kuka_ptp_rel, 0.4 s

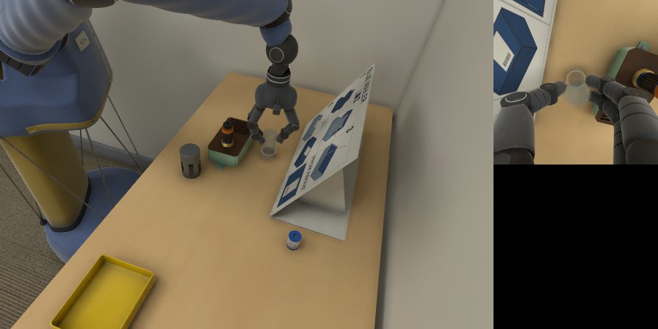R joints -44 136 39 111 -65 23 -20, 711 -373 75, -1 -1 -100, -97 23 0, 34, tips 0 -28 176, 15 25 177, -15 31 178. Torso joints 498. Base. Camera 524 -1115 686, 12 71 -69, 99 -12 5

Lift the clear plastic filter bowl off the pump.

PTP_REL {A1 -0.69, A2 -0.08, A3 -0.14, A4 0.07, A5 0.67, A6 -0.72, A7 1.29}
SET_thumb({thumb_x 0.0, thumb_y -24.3, thumb_z 9.2})
SET_index({index_x 0.0, index_y 14.2, index_z 5.0})
SET_middle({middle_x 0.0, middle_y 24.9, middle_z 7.3})
